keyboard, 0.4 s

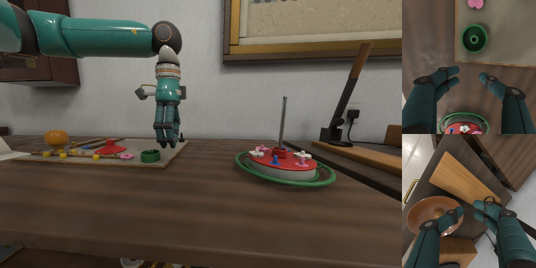R 520 -15 294, -13 92 38, -53 -39 75, 15, tips 0 -17 145, 12 16 147, -12 16 147. L -77 74 344, 1 100 0, 10 0 100, 35, tips 0 27 145, 12 -25 147, -12 -26 146. Base. Head 31 10. Camera 145, 0 17 99, 100 0 0

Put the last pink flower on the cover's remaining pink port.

R> x1 L> a89 f7 w12 e11
